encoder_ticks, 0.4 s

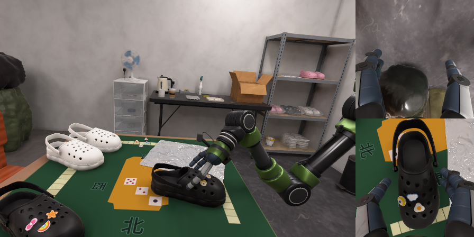R joints -2 29 114 31 -98 109, 677 -169 831, 56 -14 -82, -23 -97 0, 103, tips 0 -60 146, 12 59 147, -12 60 147. L joints 0 26 45 0 -99 0, 564 221 372, 20 0 -98, -98 0 -20, 126, tips 0 75 145, 12 -74 147, -12 -74 147. Torso joints 336. Camera 777 384 1192, -6 -95 -29, -100 3 8
2029,2376,3340,2396,938,3285,103,0,-60,146,12,59,147,-12,60,147,2048,2339,2561,2048,925,2048,126,0,75,145,12,-74,147,-12,-74,147,336

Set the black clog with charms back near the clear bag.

2029,2343,3334,2395,977,3262,103,0,-60,146,12,59,147,-12,60,147,2048,2339,2559,2048,926,2048,126,0,75,145,12,-74,147,-12,-74,147,336
